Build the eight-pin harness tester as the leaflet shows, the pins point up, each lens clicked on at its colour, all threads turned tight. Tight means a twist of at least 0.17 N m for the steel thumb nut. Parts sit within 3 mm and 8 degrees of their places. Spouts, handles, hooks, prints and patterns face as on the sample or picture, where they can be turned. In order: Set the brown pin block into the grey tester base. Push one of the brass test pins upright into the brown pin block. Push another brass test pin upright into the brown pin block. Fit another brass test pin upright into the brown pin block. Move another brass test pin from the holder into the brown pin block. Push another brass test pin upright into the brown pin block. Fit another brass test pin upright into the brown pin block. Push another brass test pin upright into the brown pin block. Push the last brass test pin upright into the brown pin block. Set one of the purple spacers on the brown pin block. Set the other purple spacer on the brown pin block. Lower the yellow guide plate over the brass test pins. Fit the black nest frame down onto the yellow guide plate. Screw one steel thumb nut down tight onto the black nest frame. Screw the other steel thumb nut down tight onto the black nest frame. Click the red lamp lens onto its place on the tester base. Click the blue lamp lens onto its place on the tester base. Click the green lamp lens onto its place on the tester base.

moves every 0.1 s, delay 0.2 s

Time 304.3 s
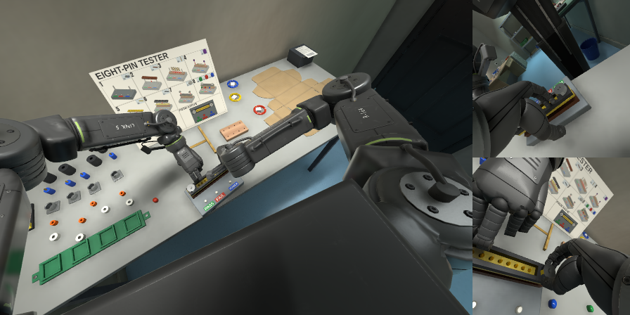C559 R494637328499600500466500594019t510523604i520555605m505555605r492536547l481535543e567567334 L466637317501600499428501570042t513488605i520434606m506434605r492466555l482467550e416555284

R500500500500528499500e437456501 Le502503501
R500499501500530499500t506528488e443466496
R500499501500523499500t507527489m500487494e460477495
Li500500501
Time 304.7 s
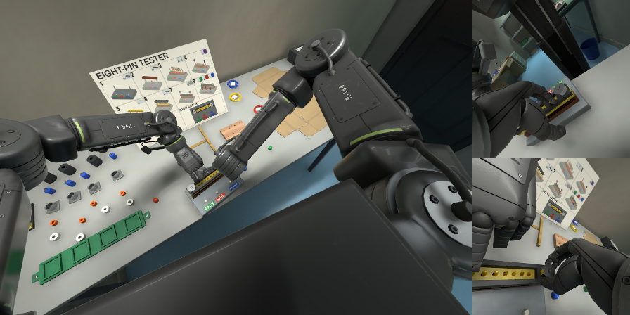C559 R494637328499600500491500600019t511524604i520555605m505555605r492536547l481535543e547550338 L466637317501600499428501570042t513488605i520434605m505433605r492466555l482467550e416555284

hold
hold
Rt505527489m500488495
Rt504521493i499491497m500491497
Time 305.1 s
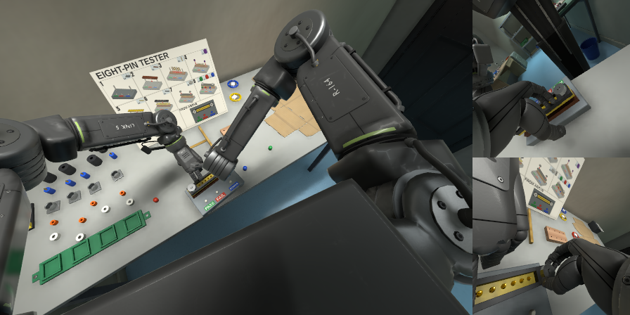C559 R494637328500600500511500599019t512523604i519555605m505554605r492536547l481535543e538544337 L466637317501600500428501570042t513488605i520434605m505433605r492466555l482467550e416555284

Rt501507498i500497499m500497499
R500499500t500499500i500501500m500501500 Li499500500m501497501
Rt500499500
Rt500499500i499502500m500502500
Rt500499500i500503500m500503500 Li499500500
Rt501495500i500506500m500506500r500499501l500500501
Rl500500502
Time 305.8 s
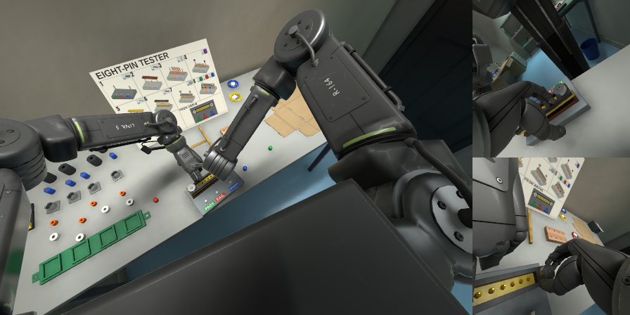C559 R495637328500600500511500599024t512520604i519557605m505556605r492536547l481535543e538544337 L466637317501600499428501570043t513488605i520433605m505432605r492466555l482467550e416555284

Rt501497500i500503500r500498505l500499503 Lm500498502
Rr500499504l501498505 Lm500499502
R500499499500499500500
R500497499500492500500r500501503l500500502
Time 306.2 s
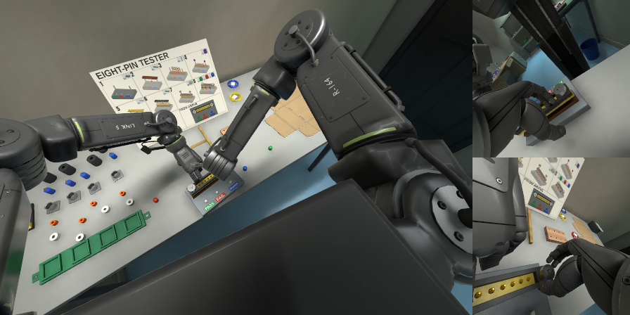C559 R495637328500600500511500599033t512516604i520562605m505562605r492534550l481535545e538544337 L466637317501600499428501570043t513488605i520433605m505432605r492466555l482467550e416555284

R500494499500485500500t500501500r500501503l500500501
R500493500500480500500l500500501
R500494500500478500500r500500502e511486500
R500495500500477500500e512485500
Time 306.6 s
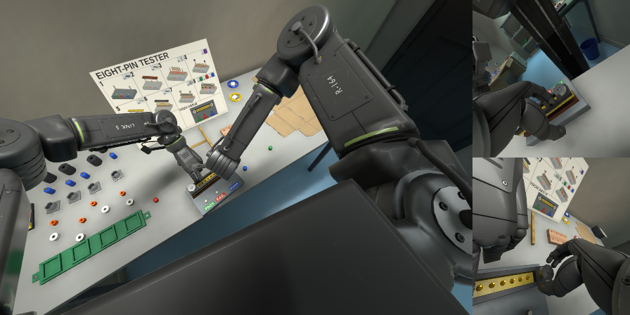C559 R494636328500600500500500600033t513516604i520562605m505562605r492535554l482534548e539542337 L466637317501600499428501570042t513488605i520434605m505433605r492466555l482467550e416555284

R500496499500477500500r500499501e517491501
R500497499500477500500l501500501e524498502
R501498499500477500500e530505502
R501498500500477500500e531505501 Li500499500m501499502
